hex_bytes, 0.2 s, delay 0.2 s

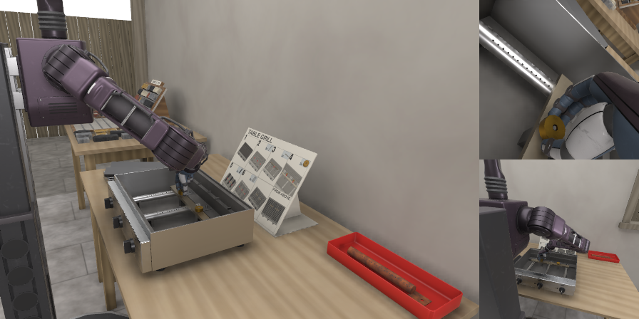R -189 474 1085, 0 100 0, -46 0 89, 18, tips 12 24 104, 20 56 104, 6 54 105, -8 34 52, -17 33 47. Base. Camera 537, 1 31 95, 100 -3 0

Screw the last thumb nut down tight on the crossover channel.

8057FC7FF807800B77F6F8008008008008008008008008008017FF7F47FD8007F2800800800
